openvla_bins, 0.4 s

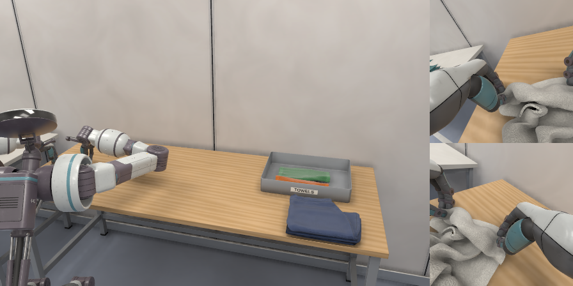R -772 113 2243, -19 91 37, -2 -38 93, 3, tips 23 50 150, 30 71 152, 6 75 153. L -959 116 2249, 21 85 49, 28 43 -86, 4, tips 23 -49 150, 30 -72 152, 6 -75 152. Base. Camera 1799, -2 -92 -40

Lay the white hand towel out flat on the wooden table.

128 129 126 128 128 128 0 128 130 128 128 126 128 128 126 128 129 129 126 128 128 128 0 128 127 128 128 130 128 128 129 128 128 128 128
